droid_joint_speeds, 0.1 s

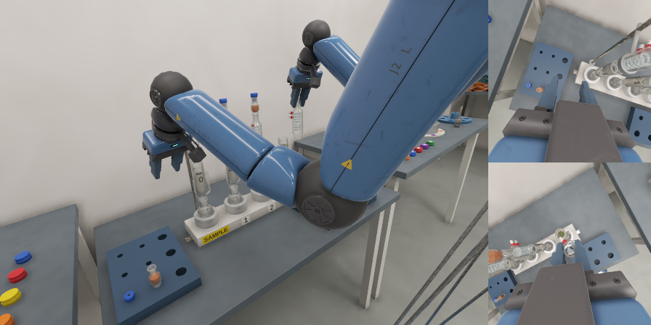R joints -16 26 109 -18 -110 27, 608 -136 392, 46 -18 -87, -37 -93 0, 21. L joints 18 16 107 7 -90 -11, 602 360 311, 55 5 -83, 10 -100 1, 43. Torso joints 734. Camera 41 509 533, 76 -53 -39, -60 -80 -9

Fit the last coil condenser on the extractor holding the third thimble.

[-0.11, 0.43, -0.65, -0.33, 0.02, 0.64, 0.88, 0.39, -0.04, -0.45, 0.16, 0.41, -0.36, 0.54, 0.000]
